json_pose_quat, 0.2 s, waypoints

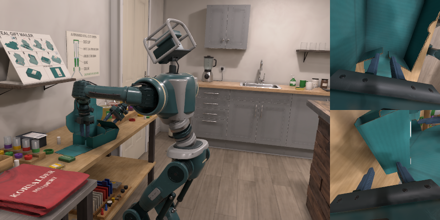R 560 -139 80, 37 62 -69, 11 71 70, 60. L 530 112 71, 1 -2 -100, -100 2 -1, 29. Base. Camera -606 1353 574, 43 -88 -20, -89 -45 4
{"right": {"position": [0.560, -0.139, 0.080], "rotation": [0.156, 0.120, 0.912, 0.361], "gripper": 0.060}, "left": {"position": [0.530, 0.112, 0.071], "rotation": [0.001, 0.698, -0.716, 0.010], "gripper": 0.029}, "base": [0.000, 0.000, 0.000]}

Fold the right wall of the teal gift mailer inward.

{"right": {"position": [0.560, -0.131, 0.079], "rotation": [0.168, 0.115, 0.912, 0.356]}, "left": {"position": [0.528, 0.118, 0.056], "rotation": [0.002, 0.699, -0.715, -0.001], "gripper": 0.033}}
